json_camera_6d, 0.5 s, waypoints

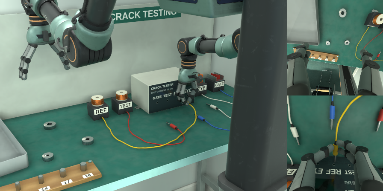R 182 23 1406, 1 93 36, -81 22 -55, 6, tips 0 -11 142, 12 11 144, -12 13 145. L -317 -83 1087, 1 92 38, 79 -24 56, 126, tips 0 75 145, 12 -74 147, -12 -74 147. Base. Camera 616, 0 -92 -38
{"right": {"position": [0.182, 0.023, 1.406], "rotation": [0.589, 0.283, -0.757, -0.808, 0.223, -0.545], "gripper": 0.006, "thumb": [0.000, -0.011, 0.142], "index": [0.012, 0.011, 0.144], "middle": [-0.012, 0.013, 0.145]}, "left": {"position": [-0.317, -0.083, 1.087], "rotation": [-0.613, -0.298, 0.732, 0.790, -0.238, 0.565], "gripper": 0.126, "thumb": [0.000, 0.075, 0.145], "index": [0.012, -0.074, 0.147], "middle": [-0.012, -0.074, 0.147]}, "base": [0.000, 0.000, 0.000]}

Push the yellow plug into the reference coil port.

{"right": {"position": [0.178, 0.020, 1.416], "rotation": [0.554, 0.261, -0.790, -0.832, 0.208, -0.515], "gripper": 0.000, "thumb": [0.000, 0.002, 0.136], "index": [0.012, 0.001, 0.140], "middle": [-0.012, 0.000, 0.139]}, "left": {"position": [-0.318, -0.083, 1.087], "rotation": [-0.613, -0.297, 0.732, 0.790, -0.239, 0.565], "gripper": 0.126, "thumb": [0.000, 0.075, 0.145], "index": [0.012, -0.074, 0.147], "middle": [-0.012, -0.074, 0.147]}, "base": [0.000, 0.000, 0.000]}
